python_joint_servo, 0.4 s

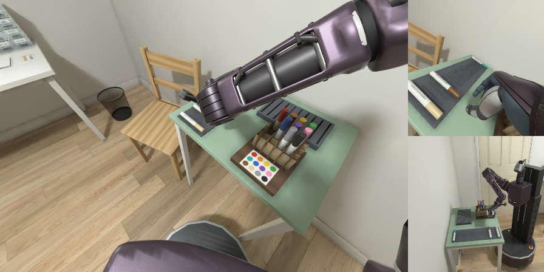R joints 131 4 -121 121 70 -68 145, 449 67 87, 19 20 -96, 93 -34 12, 11, tips 12 22 104, 13 56 106, 5 36 62, -8 34 56, -18 33 50. Torso joints 495. Base. Camera 123 20 409, 59 17 -79, 28 -96 0
arm.servo_j([2.294, 0.062, -2.113, 2.112, 1.229, -1.193, 2.537])
arm.gripper.move(0.011)
arm.move_thumb(0.012, 0.022, 0.104)
arm.move_index(0.013, 0.056, 0.106)
arm.move_middle(0.005, 0.036, 0.062)
arm.move_ring(-0.008, 0.034, 0.056)
arm.move_little(-0.018, 0.033, 0.050)
torso.move(0.495)
base.move(0.000, 0.000, 0.000)

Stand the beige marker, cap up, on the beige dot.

arm.servo_j([2.013, 0.018, -2.044, 2.122, 0.893, -1.349, 3.036])
arm.gripper.move(0.012)
arm.move_index(0.013, 0.055, 0.106)
arm.move_little(-0.018, 0.033, 0.049)
torso.move(0.496)
